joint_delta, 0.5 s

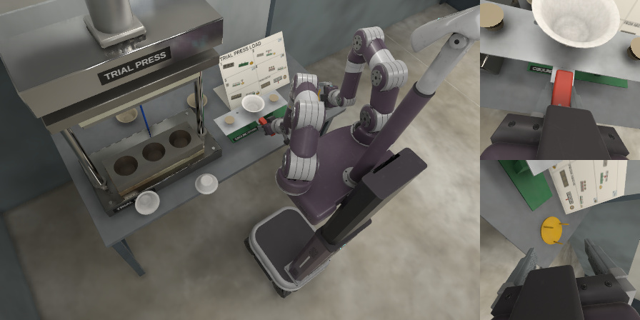R joints 19 21 52 121 0 -62 -90, 395 -304 1041, 70 -24 -67, 64 -22 74, 94. L joints -39 40 51 89 40 -40 -1, 438 2 947, 65 1 -76, 1 -100 0, 30. Torso joints 879. Base. Camera -241 709 2209, 40 -34 -85, -56 -82 7

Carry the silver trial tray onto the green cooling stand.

R501500501500499499500500 L470650413364594540418470 B500500500
